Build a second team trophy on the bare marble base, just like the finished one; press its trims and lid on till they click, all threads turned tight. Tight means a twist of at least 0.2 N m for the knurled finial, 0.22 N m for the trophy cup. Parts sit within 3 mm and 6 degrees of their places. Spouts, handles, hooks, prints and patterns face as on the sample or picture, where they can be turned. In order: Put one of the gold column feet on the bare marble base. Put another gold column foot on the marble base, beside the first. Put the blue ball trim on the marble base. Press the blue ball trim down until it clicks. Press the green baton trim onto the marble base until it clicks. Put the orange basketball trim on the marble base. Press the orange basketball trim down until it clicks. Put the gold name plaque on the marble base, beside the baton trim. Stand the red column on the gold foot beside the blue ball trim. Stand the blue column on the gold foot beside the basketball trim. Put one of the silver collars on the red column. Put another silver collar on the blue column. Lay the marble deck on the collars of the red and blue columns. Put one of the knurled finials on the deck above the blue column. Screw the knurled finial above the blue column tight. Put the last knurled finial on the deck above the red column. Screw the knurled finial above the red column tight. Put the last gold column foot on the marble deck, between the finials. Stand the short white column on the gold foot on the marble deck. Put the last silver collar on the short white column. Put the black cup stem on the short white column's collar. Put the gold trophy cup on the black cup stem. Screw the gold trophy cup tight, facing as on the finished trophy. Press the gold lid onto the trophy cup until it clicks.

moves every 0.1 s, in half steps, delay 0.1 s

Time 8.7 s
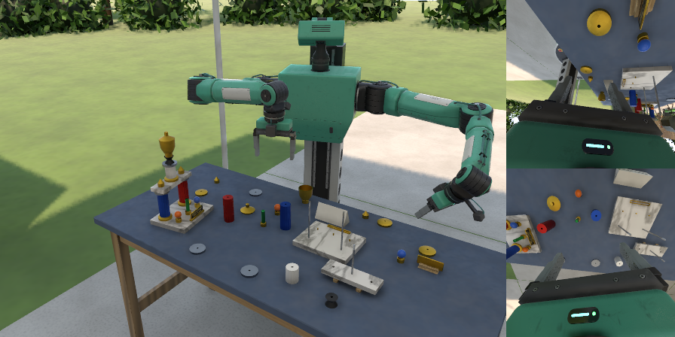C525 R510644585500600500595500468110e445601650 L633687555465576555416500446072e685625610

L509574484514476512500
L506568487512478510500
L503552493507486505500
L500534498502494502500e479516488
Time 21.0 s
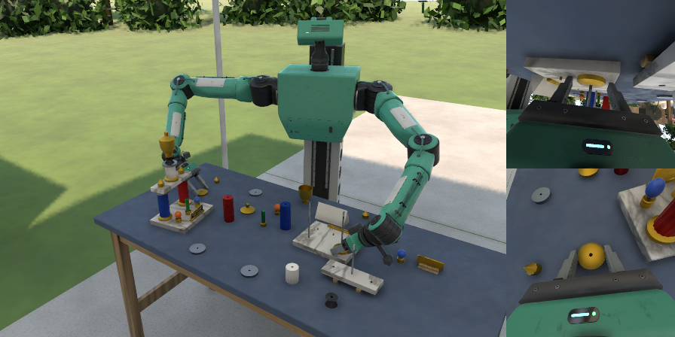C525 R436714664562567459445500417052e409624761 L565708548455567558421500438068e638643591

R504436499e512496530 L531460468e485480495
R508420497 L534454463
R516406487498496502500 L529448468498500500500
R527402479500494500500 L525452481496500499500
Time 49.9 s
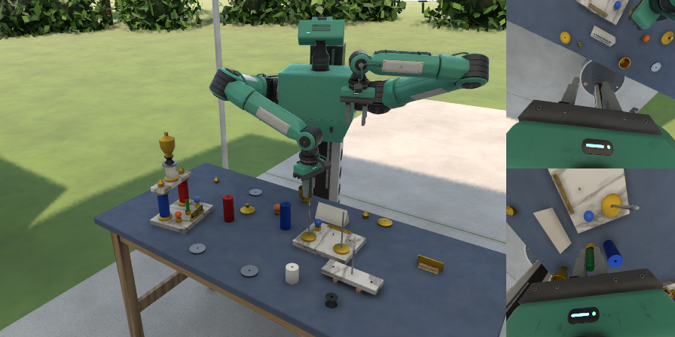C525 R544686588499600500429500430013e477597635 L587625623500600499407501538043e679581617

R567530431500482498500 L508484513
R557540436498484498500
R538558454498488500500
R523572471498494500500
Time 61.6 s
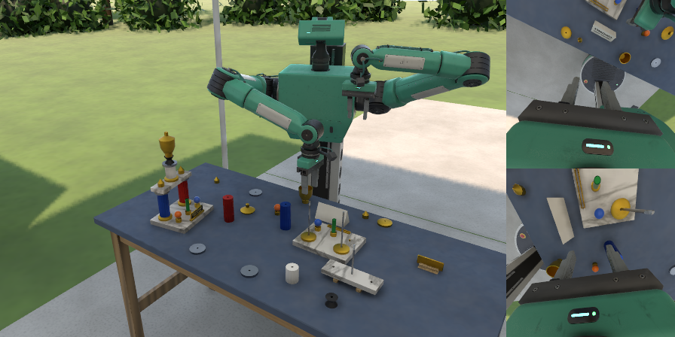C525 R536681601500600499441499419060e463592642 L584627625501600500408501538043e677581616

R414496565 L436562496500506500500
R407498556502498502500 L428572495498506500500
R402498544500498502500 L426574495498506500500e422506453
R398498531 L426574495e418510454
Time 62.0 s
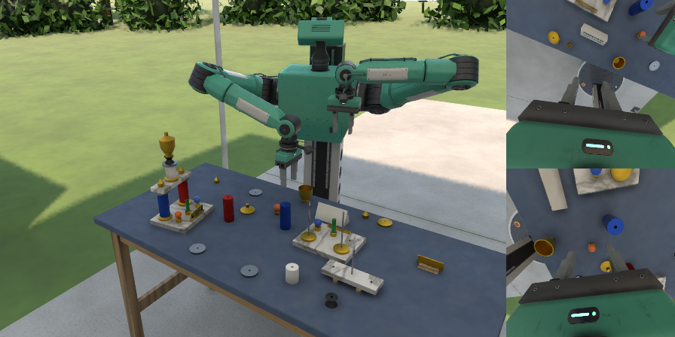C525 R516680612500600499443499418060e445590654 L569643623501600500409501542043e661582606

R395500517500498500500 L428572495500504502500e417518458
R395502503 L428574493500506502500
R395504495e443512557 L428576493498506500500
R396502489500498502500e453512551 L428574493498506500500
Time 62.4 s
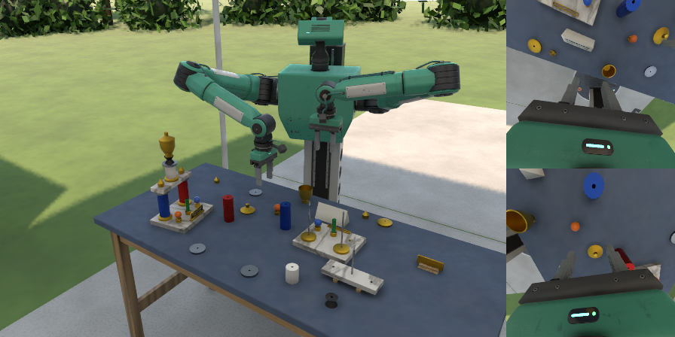C525 R493681612500600499444500417060e430591668 L553660621501600500411501546043e643586598

R398502488e456516549 L428572493498506502500
R400504486500498500500e462518546 L428574493498506502500
R406506487 L428574493
R427514489 L428574493500506500500
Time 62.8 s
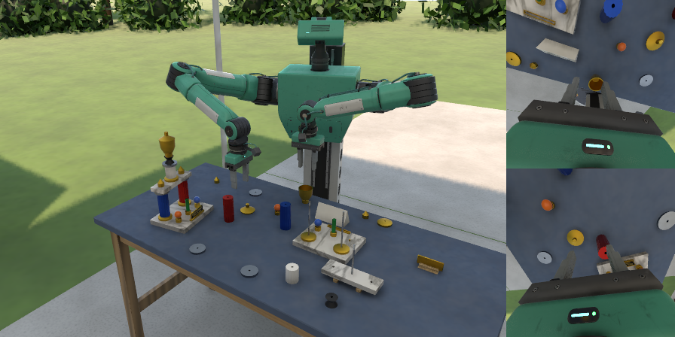C525 R474682610501600500445500417060e421595679 L539674620501600499413501549043e624594593

R452526493500500502500 L429574493500506502500
R477534496 L429574491498506502500e422548494
R494532499 L431572490498506502500e423546500
R500518502 L434568494e427548503
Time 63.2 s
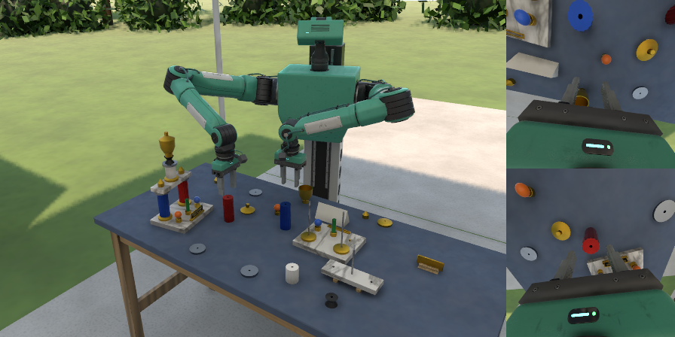C525 R467689609500600500445500417060e419599680 L523690618501600500415501553043e606605591

L444562494498504502500
L465548496
L486534499
L498518498
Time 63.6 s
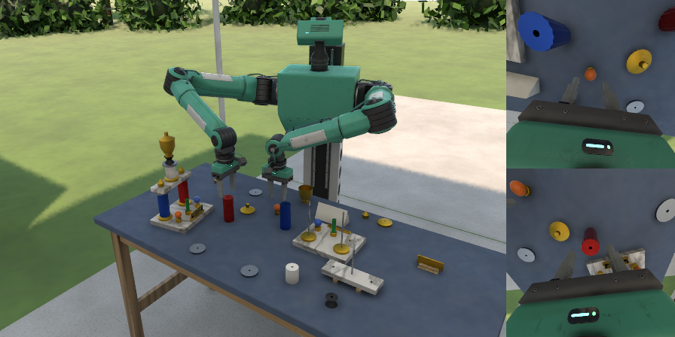C525 R467690609500600500445500417060e419599680 L514702617500600499416501554043e597613592

hold
hold
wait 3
R506498499 L506496499
hold
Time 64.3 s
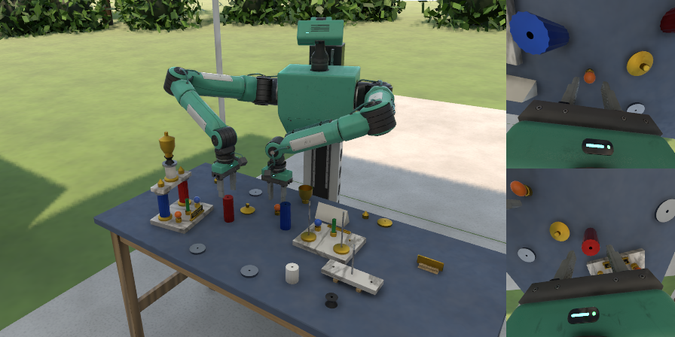C525 R467690609500600500445500417060e420599680 L515702616500600499416500554043e597613592

hold
R502498502
hold
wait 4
R502498502 L502518502
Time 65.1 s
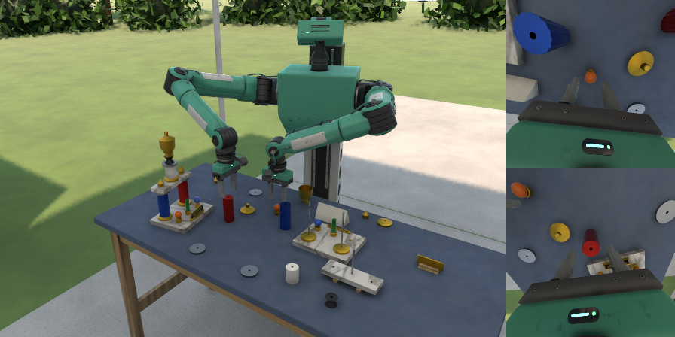C525 R467690608500600500445500417060e420599680 L515702616500600499416500554043e598613592

L502540502
L502554502e488532500
L502556502e484530503
L503544504e490526502
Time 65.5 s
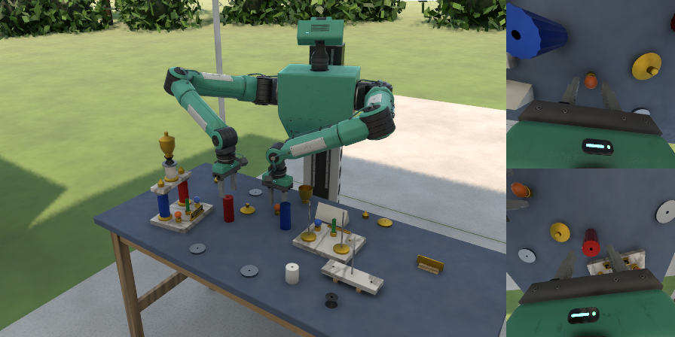C525 R467690608500600500445500417060e420599679 L515711616500600499416501554043e595619592

L503528504e494524501
L500508500
L502504502
hold
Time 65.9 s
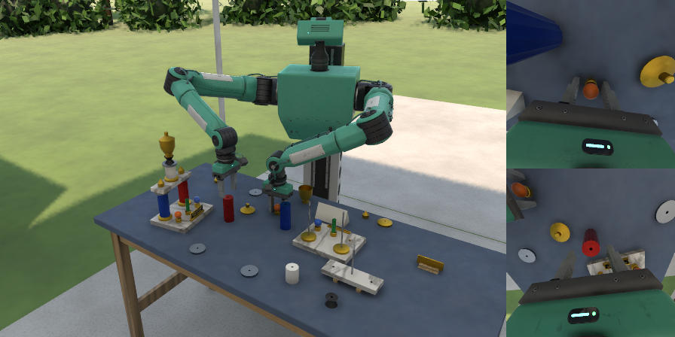C525 R468690609500600500445500417060e420599680 L515717617500600499416500554043e595621592

L502498502500500500460
L502498502500500500460
L502498500500500500467
hold
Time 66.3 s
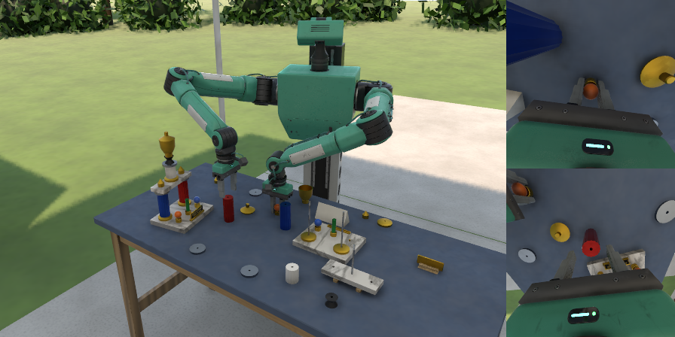C525 R467690608500600500445500417060e420599680 L515717617500600499416501554024e595622592

hold
hold
L502480502
L504460501
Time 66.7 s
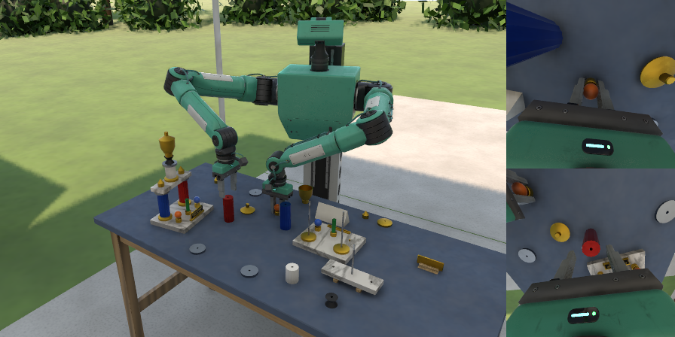C525 R467690608500600500445500417060e420599680 L515714616500600499416501554024e595621592

L512446498500502500500
L523444492500504500500
L549450481500506500500
L574460470500508500500e579470487
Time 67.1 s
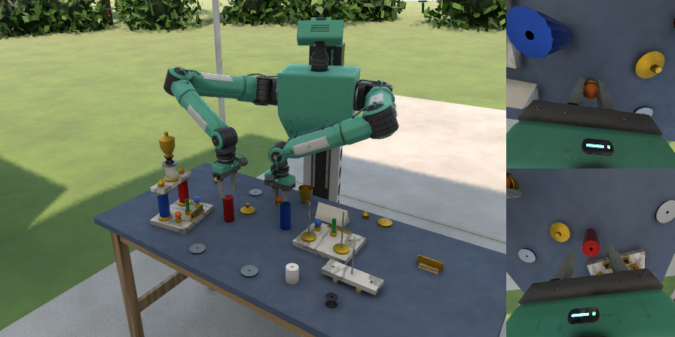C525 R467690609500600500445500417060e420599680 L520705614500600499417501556024e603614591

L589468463500510500500e590468491
L594470460500512500500e597470496
L594470456500512498500
L591470451500510498500
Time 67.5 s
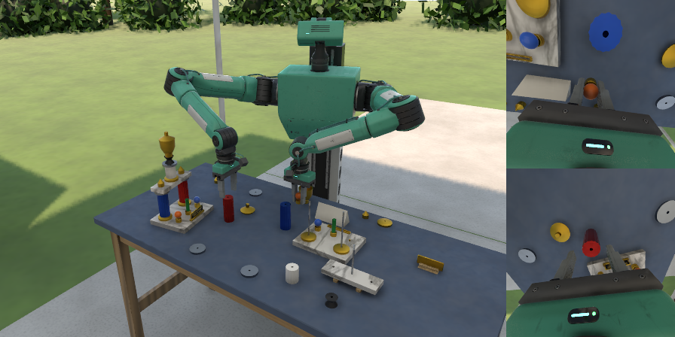C525 R468690608500600500445500417060e420599680 L539698605500600499423501563024e624608590

L587474443500510500500
L582474436500512500500
L574474427500512498500e574490515
L567478421500512498500e562492515
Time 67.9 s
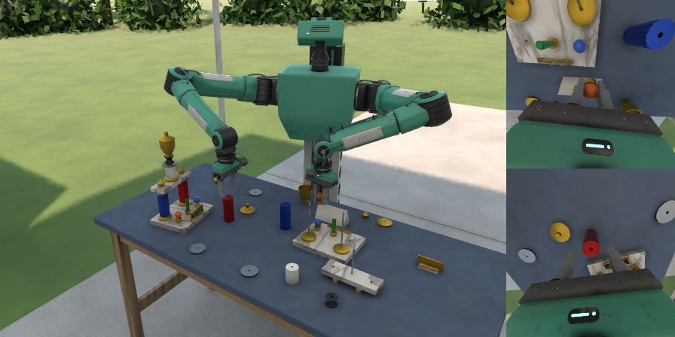C525 R468690608500600500445500417060e420599680 L557692591500600499428500570024e644606592

L559480414500512500500e554498514
L553482411500512500500
L547482412500510498500
L544486417498510498500
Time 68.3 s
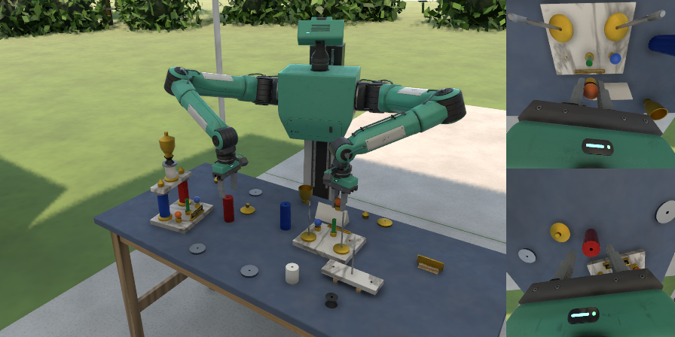C525 R468690608500600500445500417060e420599680 L570688570500600500435500576024e654606595

L536498432498508500500
L526514453498506500500
L512536475e491518494
L505556493500502500500e484524491
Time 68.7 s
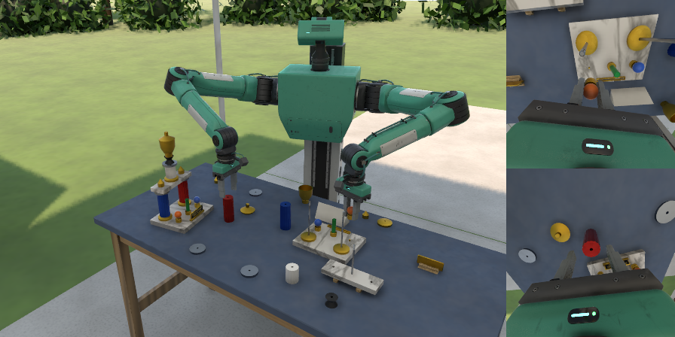C525 R468690608500600500445500417060e420599680 L574692561500600500438500578024e656609595

L500564500
L500562502
L500552502
L500538502
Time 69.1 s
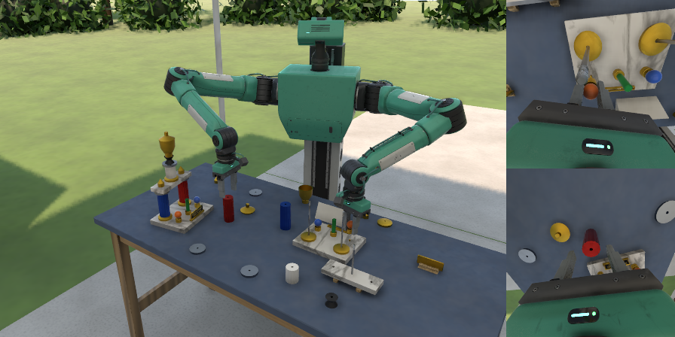C525 R468690608500600500445500417060e420599680 L574705561500600500438500579024e654615594

L500520502
hold
hold
hold
hold
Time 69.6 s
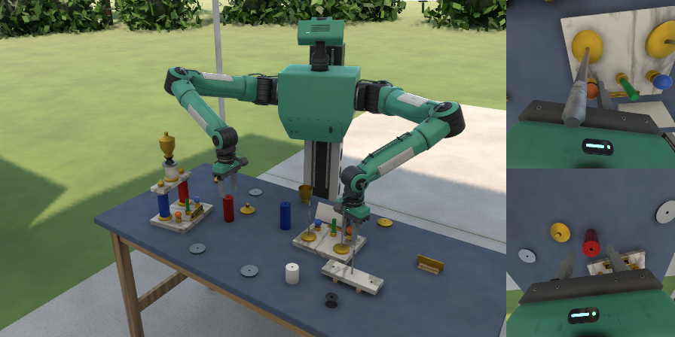C525 R468690608500600500445500417060e420599680 L574708561500600500438500579024e654617593

hold
L498498502
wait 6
L501500504
L503504504
L502506502
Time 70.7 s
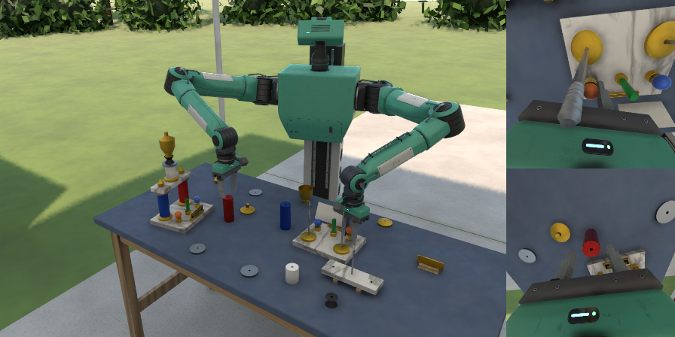C525 R468690608500600500445500417060e420599680 L574708561500600500438500579024e653617593

L502508502
L500508502
L500508502
L500508502e491500498
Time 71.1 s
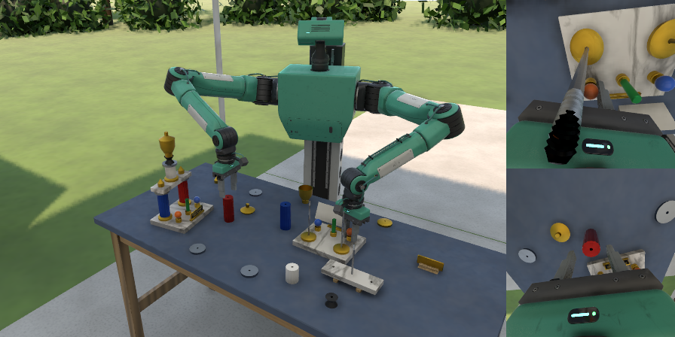C525 R468690608500600500445500417060e420599680 L574710561500600500438500579024e653618593

L500508502
hold
L500498502
hold
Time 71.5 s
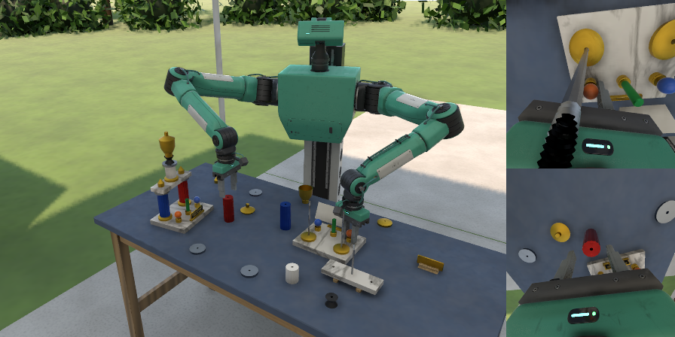C525 R468690608500600500445500417060e420600680 L574711561500600500438500579024e652618593

hold
hold
hold
hold
L500498502500500500510
L500498502500500500509
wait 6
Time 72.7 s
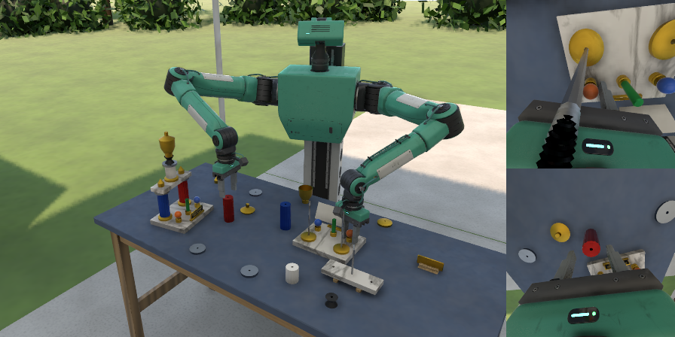C525 R468690608500600500445500417060e420600680 L574711561500600500438500579033e652618593

L500490502
L500470502
L500452502
L502442502
L502448500
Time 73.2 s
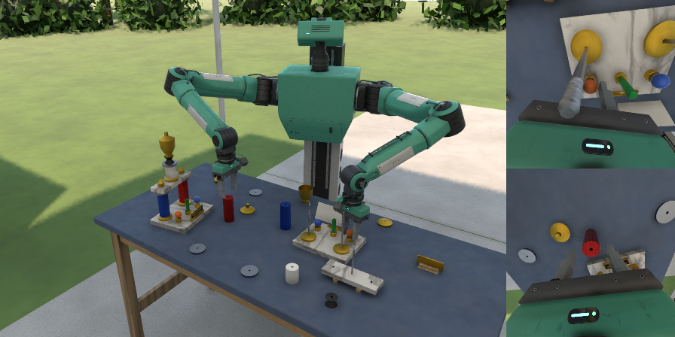C525 R468690608500600500445500417060e420600680 L574703561500600500438500579033e655614594

L500468500
hold
hold
L500498502500500500467
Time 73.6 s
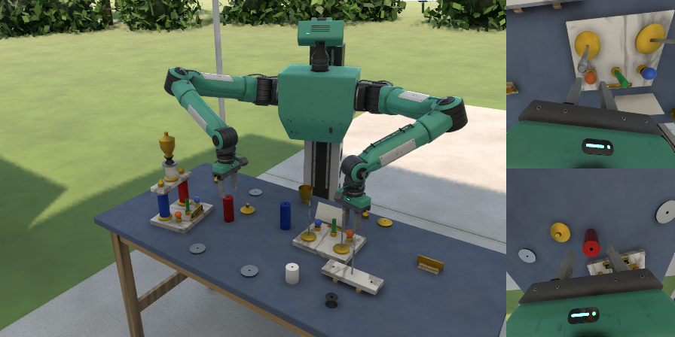C525 R468690608500600500445500417060e420600680 L574699561500600500438500579033e655612594

hold
hold
hold
hold
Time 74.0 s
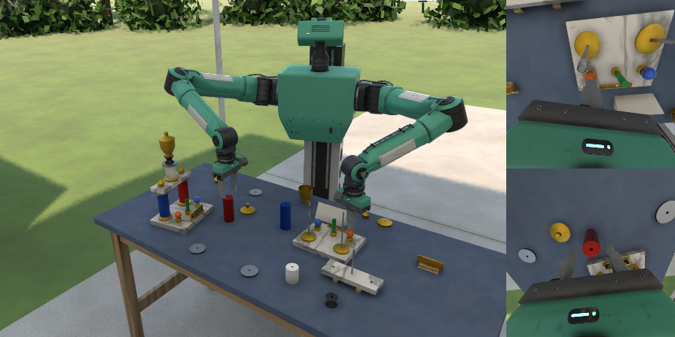C525 R468690608500600500445500417060e420600680 L574699561500600500438500579000e655612594

hold
L500500502
L500504502
L500508502
L500510502
L500510502
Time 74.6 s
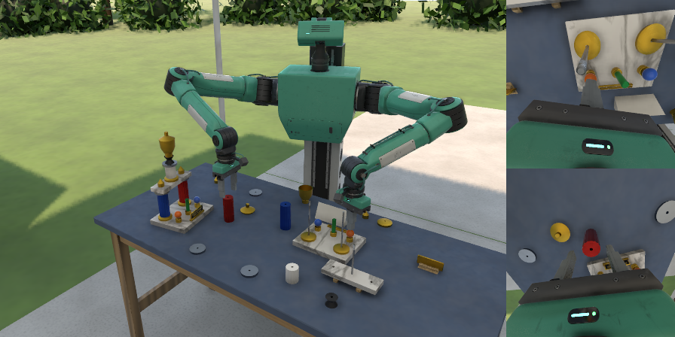C525 R468690608500600500445500417060e420600680 L574701561500600500438500579000e655613594

L500508502
L500512502
L500516502
L502520502e489504496
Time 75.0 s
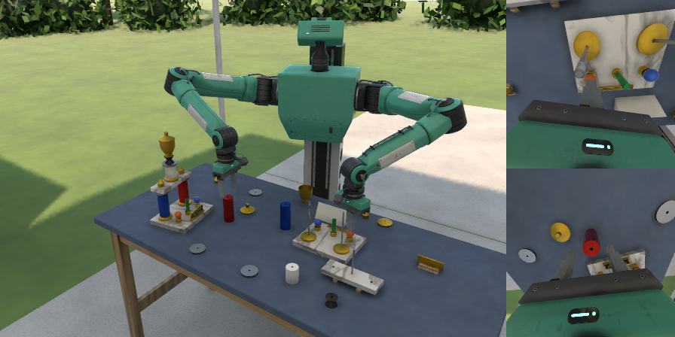C525 R468690609500600500445500417060e420600680 L574701561500600499438500579000e655614594

L502524502e493506497
L503530504
L503534504
L503536504
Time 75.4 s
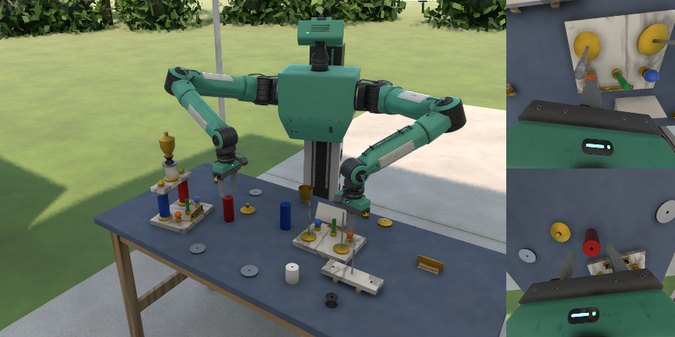C525 R468690609500600500445499417060e420600679 L574701561500600499438501579000e654613594

L503542504
L500502498500500500500
L500502500
hold
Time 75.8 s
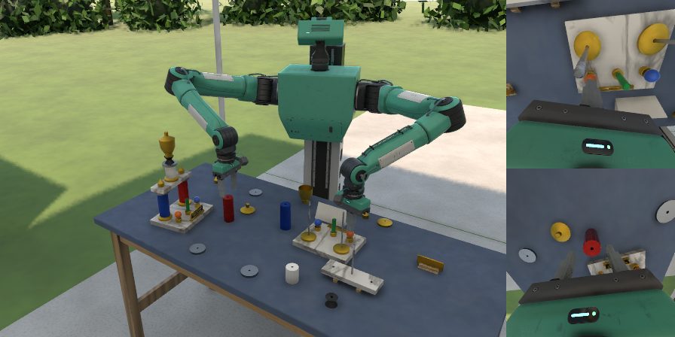C525 R468690608500600500445500417060e420600679 L574701560500600499438501579000e654613594

hold
hold
hold
L501482508502500500500
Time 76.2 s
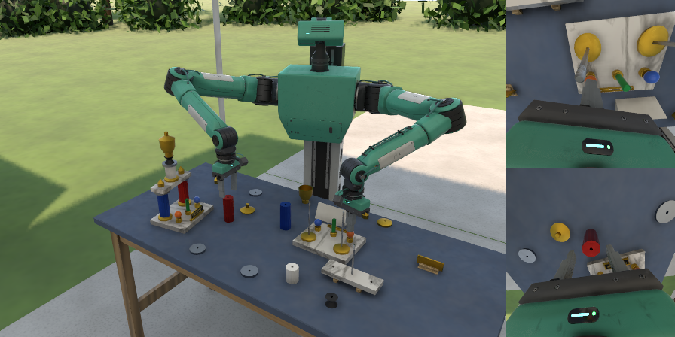C525 R468690608500600500445500417060e420599680 L573701560500600499438501579000e654613594

L501458508
L500434502
L504428499502502502500e507470507
L517444493502510502500e512474508
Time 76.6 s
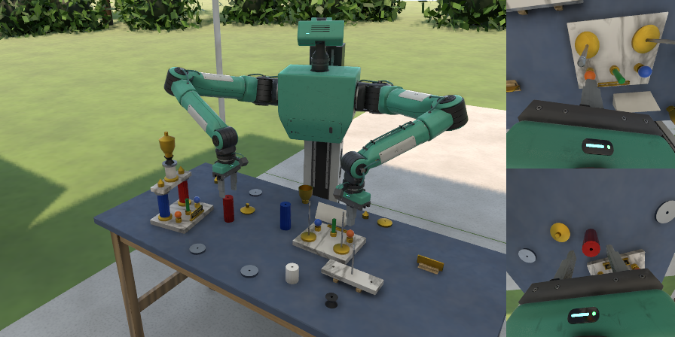C525 R468690608500600500445500417060e420599680 L574692561500600500439500579000e657608595

L528468487500518500524
L541492480500526500500
L550504474500534500500
L556508471500536500500
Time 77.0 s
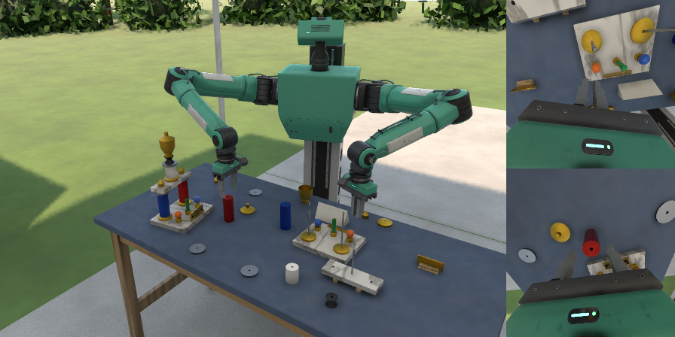C525 R468690608500600500445500417060e420599680 L582686557500600501455499589024e662608598

L558508471500538500500
L556510471500538498500
L556510471498536498500e520510509
L555510469498536500500e518506509
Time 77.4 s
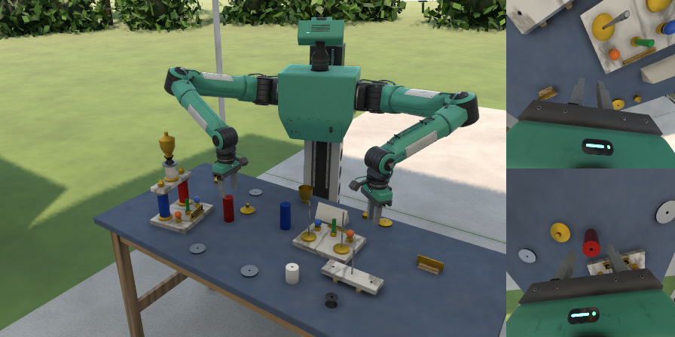C525 R468690608500600500445500417060e420599680 L594689550500600501481499598024e669611601

R500500502 L556512471500538500500
L556514471500538500500
L556516471500538500500
L556516471498536498500
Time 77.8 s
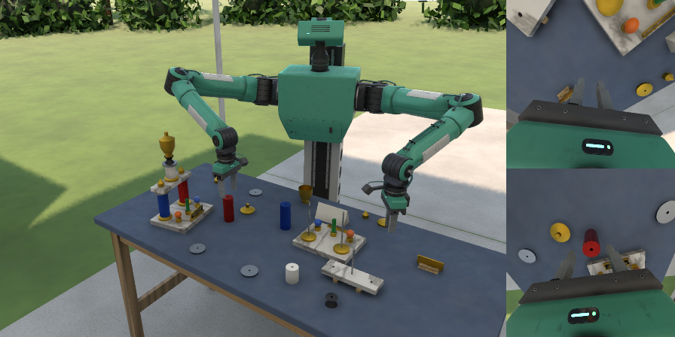C525 R468690608500600500445500417060e420600680 L606692543500600501510499600024e674614603

L557518469498536498500
L555518469500538500500e504510501
L556520471500538500500
L556520471498538500500
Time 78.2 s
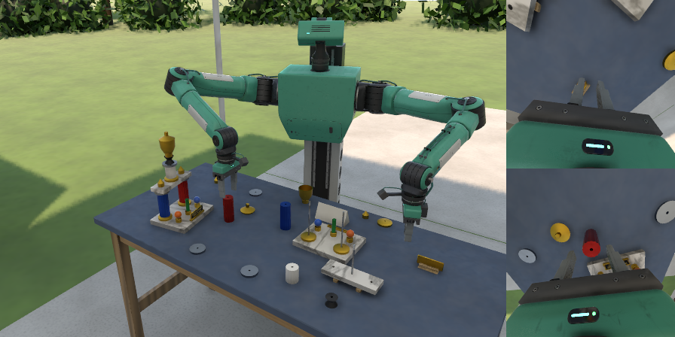C525 R468690608500600500445500417060e420599680 L617696537500600501533499594024e676616604

L556520471498536500500
L548516475500534498500
L541516480500530498500
L526520487500518500500
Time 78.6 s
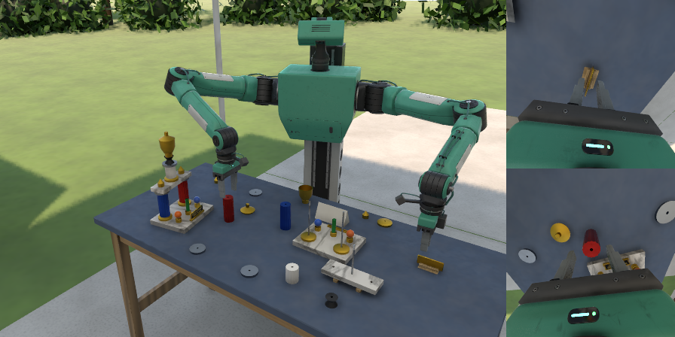C525 R468690608500600500445500417060e420599680 L628700531501600500557499582024e678620605

L513522495498508500500
L504514499
hold
hold
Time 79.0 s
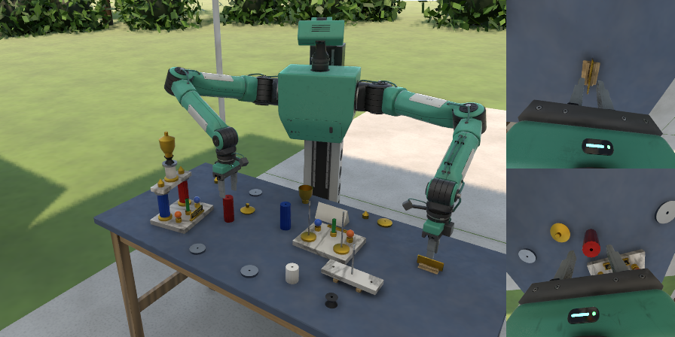C525 R468690608500600500445500417060e420599680 L631705529500600500562500578024e678621605

hold
hold
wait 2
L498482502e493490495
L498470502
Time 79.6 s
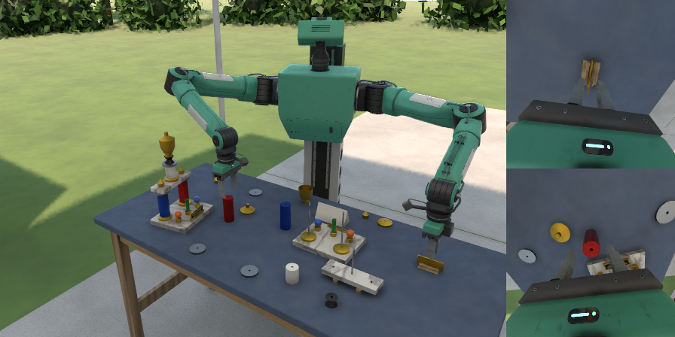C525 R468690608500600500445500417060e420599680 L631703529500600500562500579024e678620605

L499476504500496500500
L501494508500492500500
L501512506
L501520504500498500500
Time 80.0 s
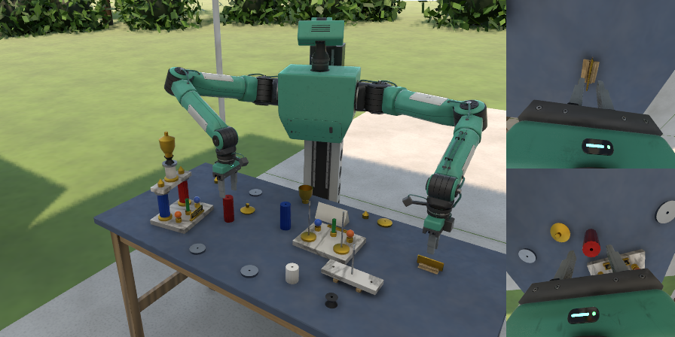C525 R468690608500600500445500417060e420599680 L631702530500600500559500581024e679620606

L498514502
hold
hold
hold
hold
